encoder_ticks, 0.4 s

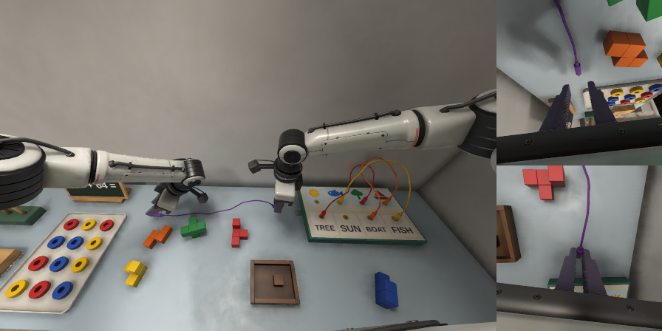R joints 98 35 -114 106 88 -69 -2, 443 -150 89, 5 -1 -100, 95 -30 5, 12. L joints 90 16 -125 80 72 -93 -29, 517 280 56, 11 69 -71, -99 15 -1, 34. Torso joints 356. Base. Camera 152 -11 570, 72 -9 -69, -13 -99 0
3167,2443,750,3255,3052,1258,2027,12,3071,2226,621,2953,2865,990,1713,34,356,0,0,2048

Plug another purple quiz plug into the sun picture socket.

3167,2442,750,3255,3052,1257,2028,0,3052,2205,598,2933,2863,1018,1721,22,357,0,0,2048
